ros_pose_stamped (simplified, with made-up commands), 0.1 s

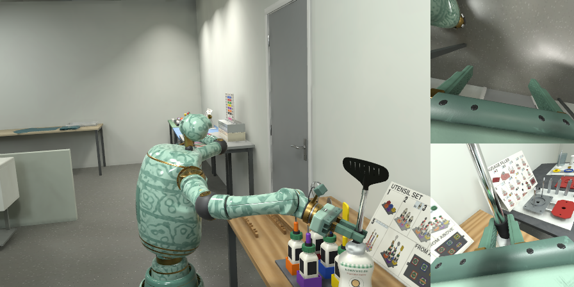R 478 -884 1076, 68 -67 -31, -70 -71 -1, 22. L 196 676 965, 0 0 -100, 0 100 0, 110. Base. Camera -52 -1783 1502, 17 97 -16, 98 -18 -5
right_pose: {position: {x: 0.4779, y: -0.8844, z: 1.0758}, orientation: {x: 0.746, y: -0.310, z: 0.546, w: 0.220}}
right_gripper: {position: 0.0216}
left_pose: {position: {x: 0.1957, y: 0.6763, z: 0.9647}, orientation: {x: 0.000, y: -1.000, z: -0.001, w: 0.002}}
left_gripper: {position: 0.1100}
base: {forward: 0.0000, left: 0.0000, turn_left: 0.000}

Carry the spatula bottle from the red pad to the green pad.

right_pose: {position: {x: 0.4783, y: -0.8831, z: 1.0762}, orientation: {x: 0.746, y: -0.310, z: 0.547, w: 0.220}}
right_gripper: {position: 0.0000}
left_pose: {position: {x: 0.1956, y: 0.6764, z: 0.9646}, orientation: {x: 0.000, y: -1.000, z: -0.001, w: 0.002}}
base: {forward: 0.0000, left: -0.0001, turn_left: 0.000}
